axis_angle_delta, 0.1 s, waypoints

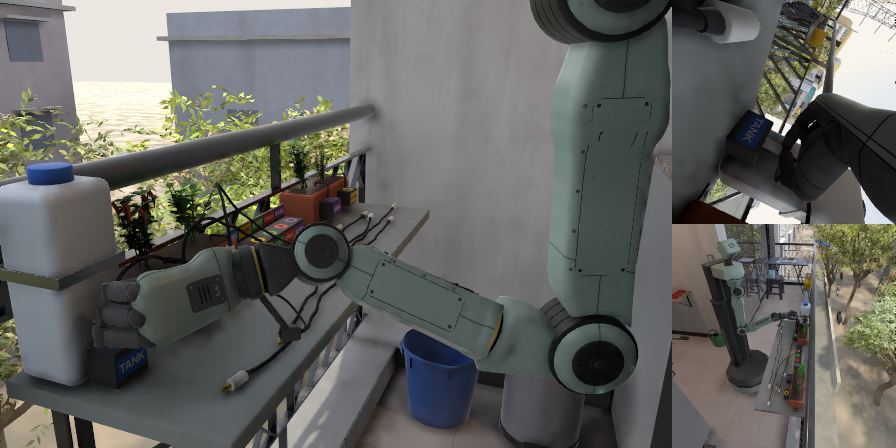R 455 390 80, 90 37 -22, -37 93 0, 0, tips 20 47 127, 25 66 132, 8 54 76, -13 51 68. Base. Camera -155 613 371, 68 -68 -28, -70 -71 0

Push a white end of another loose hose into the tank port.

position: 0.0 0.0 0.3; rotation: -0.15 -0.93 0.33 0.2; gripper: 0.1; thumb: 0.2 -0.8 0.0; index: 0.0 0.7 -0.2; middle: 0.0 -0.1 1.0; ring: 0.0 -0.2 0.8
base: 0.0 0.0 0.0
